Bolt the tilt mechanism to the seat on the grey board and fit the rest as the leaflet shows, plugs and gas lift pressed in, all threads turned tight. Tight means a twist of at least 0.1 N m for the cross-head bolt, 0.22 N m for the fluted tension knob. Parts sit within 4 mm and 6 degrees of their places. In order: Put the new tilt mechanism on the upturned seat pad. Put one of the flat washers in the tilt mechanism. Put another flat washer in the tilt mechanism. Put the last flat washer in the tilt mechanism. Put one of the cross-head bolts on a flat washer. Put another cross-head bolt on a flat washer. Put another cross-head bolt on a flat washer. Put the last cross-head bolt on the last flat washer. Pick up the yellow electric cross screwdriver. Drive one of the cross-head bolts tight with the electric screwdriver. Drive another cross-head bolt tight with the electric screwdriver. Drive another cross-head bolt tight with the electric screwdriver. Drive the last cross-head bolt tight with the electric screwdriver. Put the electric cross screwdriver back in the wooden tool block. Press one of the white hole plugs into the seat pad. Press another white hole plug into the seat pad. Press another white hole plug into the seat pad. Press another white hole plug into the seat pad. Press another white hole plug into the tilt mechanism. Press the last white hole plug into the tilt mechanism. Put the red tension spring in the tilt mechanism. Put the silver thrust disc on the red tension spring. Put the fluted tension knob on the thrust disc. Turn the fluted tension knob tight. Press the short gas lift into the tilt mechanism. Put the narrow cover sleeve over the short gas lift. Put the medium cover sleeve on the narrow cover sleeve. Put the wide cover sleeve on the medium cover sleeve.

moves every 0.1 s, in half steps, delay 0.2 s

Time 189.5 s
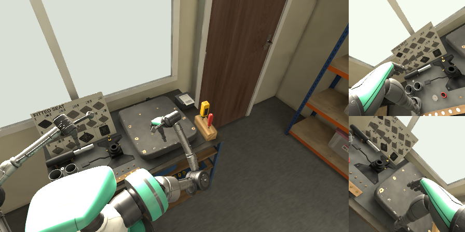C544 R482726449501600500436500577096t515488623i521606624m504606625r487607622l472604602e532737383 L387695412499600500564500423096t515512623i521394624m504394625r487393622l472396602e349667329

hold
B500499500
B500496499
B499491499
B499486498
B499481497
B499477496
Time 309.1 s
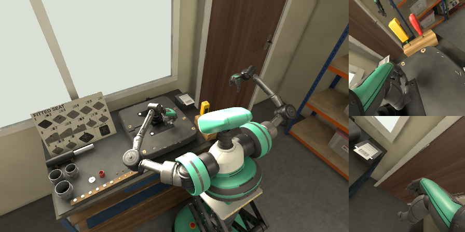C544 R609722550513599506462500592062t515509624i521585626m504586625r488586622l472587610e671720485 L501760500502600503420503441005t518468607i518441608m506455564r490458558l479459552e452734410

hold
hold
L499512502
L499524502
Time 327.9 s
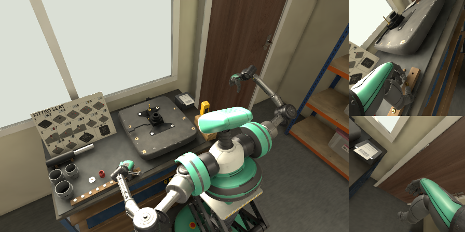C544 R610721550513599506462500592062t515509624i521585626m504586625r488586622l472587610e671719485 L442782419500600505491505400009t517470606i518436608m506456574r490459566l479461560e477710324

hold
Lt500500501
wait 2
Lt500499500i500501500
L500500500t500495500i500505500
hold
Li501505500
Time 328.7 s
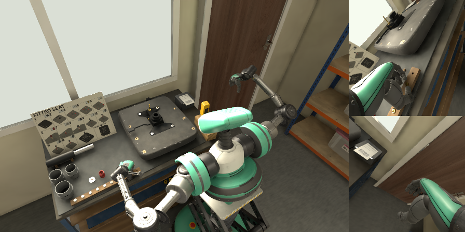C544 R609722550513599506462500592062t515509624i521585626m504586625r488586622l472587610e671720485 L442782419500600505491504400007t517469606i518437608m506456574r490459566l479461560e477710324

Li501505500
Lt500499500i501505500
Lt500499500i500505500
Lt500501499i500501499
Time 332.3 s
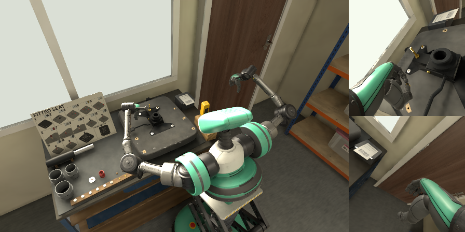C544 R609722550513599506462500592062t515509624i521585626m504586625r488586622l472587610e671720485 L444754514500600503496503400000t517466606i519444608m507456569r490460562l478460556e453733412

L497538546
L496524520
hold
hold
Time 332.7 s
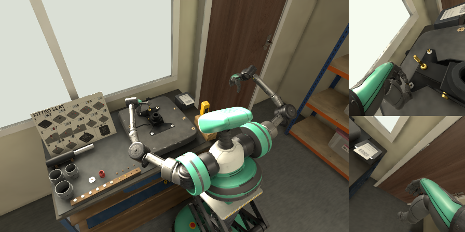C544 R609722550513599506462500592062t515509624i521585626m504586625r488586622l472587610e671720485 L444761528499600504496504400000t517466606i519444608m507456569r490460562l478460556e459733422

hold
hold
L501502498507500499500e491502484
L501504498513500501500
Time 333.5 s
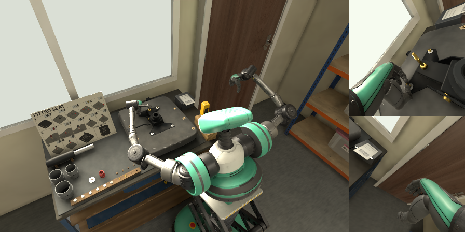C544 R609721550513599506462500592062t515509624i521585626m504586625r488586622l472587610e671719485 L444762528499599511496511401000t517466606i519444608m507456569r490460562l478460556e456735418

L500504500
L501504498
L500506500
L500506500
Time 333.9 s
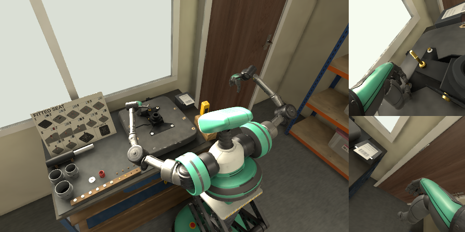C544 R609722550513599506462500592062t515509624i521585626m504586625r488586622l472587610e671719485 L444764528499599511496511401000t517466606i519444608m507456569r490460562l478460556e456736418

L501496498
hold
Lt501498499
hold
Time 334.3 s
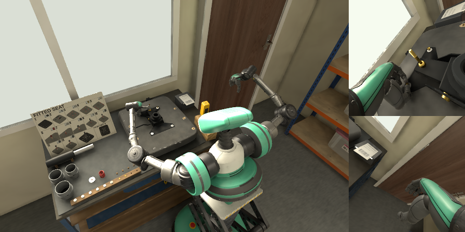C544 R609722550513599506462500592062t515509624i521585626m504586625r488586622l472587610e671719485 L444764528499599511496511401000t517465606i518444609m507456569r490460562l478460556e456736418

hold
L500498500i501503498
Lt500499500i500502499
L500496500t499500500i500501500
Lt500501500i500499500
Lt500502500i500498500
L499488493t500503500i499496500
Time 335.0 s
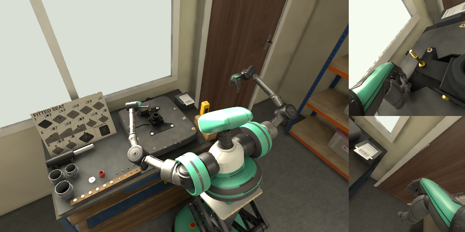C544 R609722550513599506462500592062t515509624i521585626m504586625r488586622l472587610e671719485 L444764528499599511496511401000t517466606i519444609m507456569r490460562l478460556e457736418

L499466481t500505500i499493499m500500502r500500502l500500501
L497454460t500503500l500500502
L494458428497502501500i499495499m500500502l501501502
L491468404i500498500m500500502r500500502l501500502
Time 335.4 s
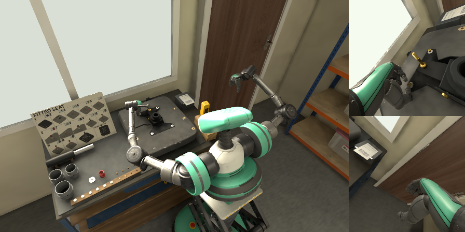C544 R609722550513599506462500592062t515509624i521585626m504586625r488586622l472587610e671719485 L444758524499599512496512401008t517470606i518438608m507456571r490460563l478460557e454735414

L490476394m500500502r500500502
L491486392496502498500m500500503r500500502l500500501
L491492392e482490399
L491494392
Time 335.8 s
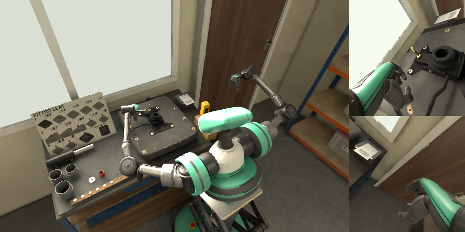C544 R609722550513599506462500592062t515509624i521585626m504586625r488586622l472587610e671719485 L442753502498599510495510401009t517470606i518436608m507456573r490460565l479461559e448735395

L491498392496502498500
L491502392
L489504391496502498500
L489506391
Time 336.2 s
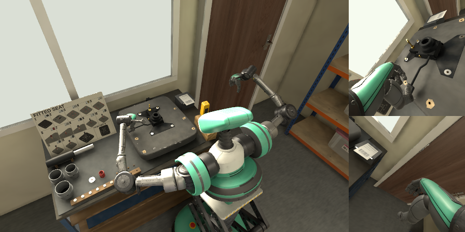C544 R609722550513599506462500592062t515509624i521585626m504586625r488586622l472587610e671719485 L440753479499600509494509401009t517470606i518436608m507456574r490460566l478461559e447731372

L491510392496502500500
L490514394
L490516394
L490520394498502499500e559444418
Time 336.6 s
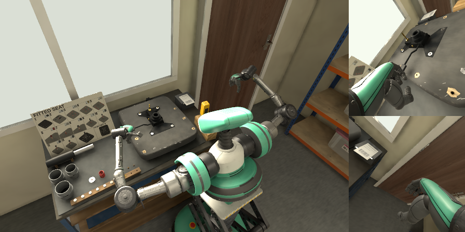C544 R609722550513599506462500592062t515509624i521585626m504586625r488586622l472587610e671719485 L438755456499600507493507400009t517470606i518436608m507456574r490460566l478461559e454720348

L491526397496502498500e560458428
L490532398
L489538400498502499500
L492550407
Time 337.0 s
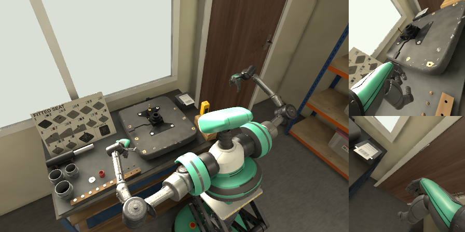C544 R609721550513599506462500592062t515509624i521585626m504586625r488586622l472587610e671719485 L435761431499600506492506400009t517470606i518436608m507456574r490460566l478461559e468710332

L492562418496502500500
L493566437
L496562461
L498546483
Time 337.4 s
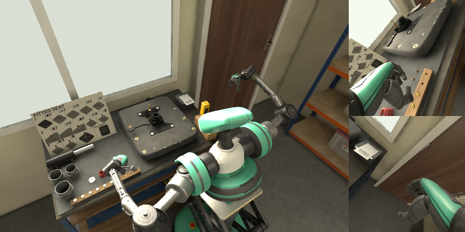C544 R609722550513599506462500592062t515509624i521585626m504586625r488586622l472587610e671719485 L434775415500600505491505401009t517470606i518436608m507456574r490460566l478461559e477707324

L498520495
hold
hold
L500500500
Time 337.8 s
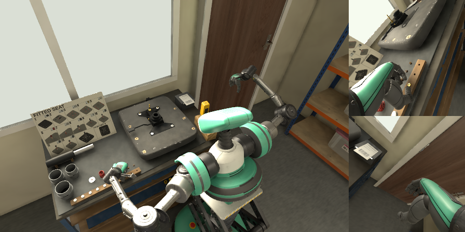C544 R609722550513599506462500592062t515509624i521585626m504586625r488586622l472587610e671719485 L434779414500600504491504401009t517470606i518436608m507456574r490460566l478461559e477708324

L500504500
L500508500
L500510500
L500512500
L500512500
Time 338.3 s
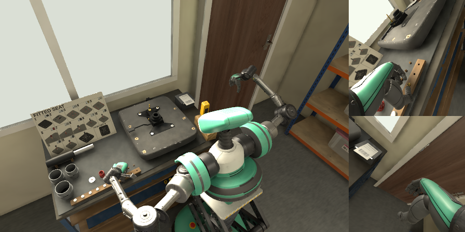C544 R609722550513599506462500592062t515509624i521585626m504586625r488586622l472587610e671719485 L434780414500600504491504400009t517470606i518436608m507456574r490460566l478461559e476708324

L500510500
hold
L500498500
hold
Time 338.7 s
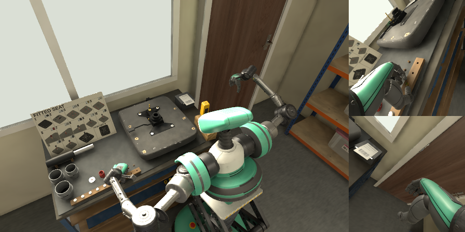C544 R610721550513599506462500592062t515509624i521585626m504586625r488586622l472587610e671719485 L434782414499600504491504400009t517470606i518436608m507456574r490460566l478461559e476708325

L500500500
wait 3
Lt500496500i500504500
Lt500495500i500505500
Li500505500
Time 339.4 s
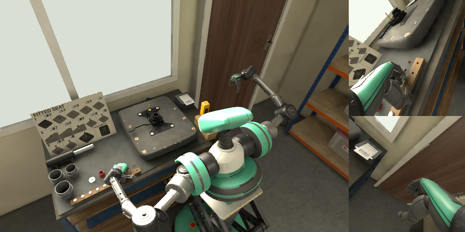C544 R609722550513599506462500592062t515509624i521585626m504586625r488586622l472587610e671719485 L434782414500600504491504400008t517469606i518436608m507456574r490460566l478461559e476708325

Li500505500
Li500505500
Lt500499500i500505500
L500502500t500502500i500501500
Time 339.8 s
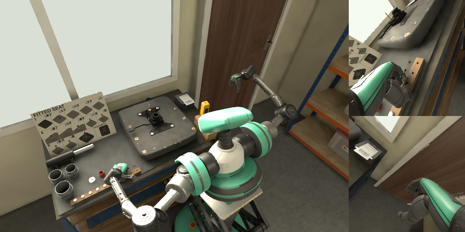C544 R609722550513599506462500592062t515509624i521585626m504586625r488586622l472587610e671719485 L434782414500600504491504401001t517465606i518443608m507456574r490460566l478461559e476708325

Lt500500499i500501499m500500498r500500499l501500499
Lt501500499m500500497r500500498l501500498
Lt501498499i500502499m500500497r500500497
Lm500500497l500499498
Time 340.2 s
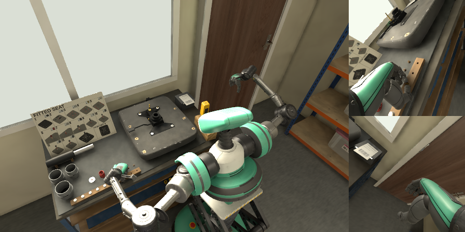C544 R609722550513599506462500592062t515509624i521585626m504586625r488586622l472587610e671719485 L434782414500600504491504400001t517466606i519444607m507456573r490460565l479461558e476709325

Lr500499498
Lt500499500
Ll500500499
hold
L500496500
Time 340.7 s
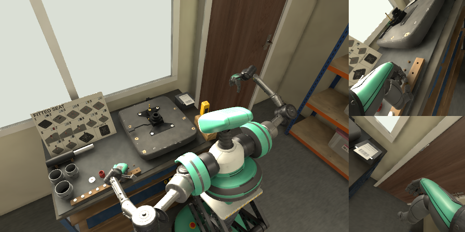C544 R609722550513599506462500592062t515509624i521585626m504586625r488586622l472587610e671719485 L434782414500600504491504401000t518465606i519444607m507456570r490459562l478460556e476709325

L500484500
L504468505
L514452517500504500500t500498499m500500499
L527444533500510500500
L542440553500516500500
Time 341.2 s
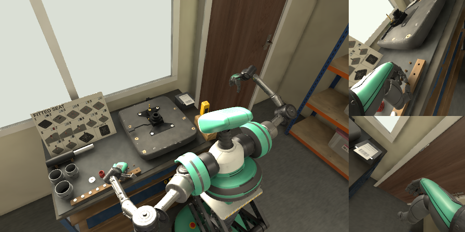C544 R609721550513599506462500592062t515509624i521585626m504586625r488586622l472587610e671719485 L434777415499600504491504401000t518465606i519444607m507456570r490459562l478460556e477708324

L552444567500522500500
L558452573501524498500
L561462577501524498500
L563470580500524500500
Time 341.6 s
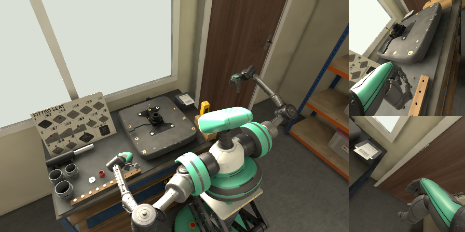C544 R610722550513599506462500592062t515509624i521585626m504586625r488586622l472587610e671719485 L444765427500600504477504403000t518465606i519444607m507456569r490459562l478460556e471709329

L564476583500524500500
L565480581501524498500
L565484581501524498500
L566488584502522501500
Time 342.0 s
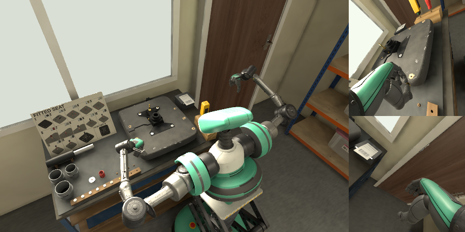C544 R609722550513599506462500592062t515509624i521585626m504586625r488586622l472587610e671719485 L457759444501600504460503408000t518465606i519444607m507456569r490459562l478460556e459716341

L566492584502522501500
L566494584500524500500
L566498584501524498500e475544616
L567502582501524498500
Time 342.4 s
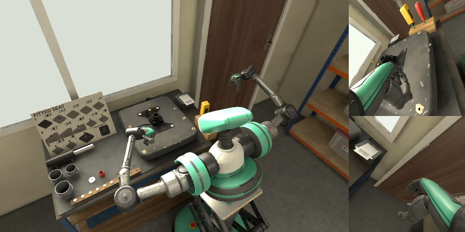C544 R609721550513599506462500592062t515509624i521585626m504586625r488586622l472587610e671719485 L471757462501600503445503417000t518465606i519444607m507456569r490459562l478460556e448729364

L567504582502524501500
L567506582502524501500
L567510582502524501500
L565514581500522500500e523512604
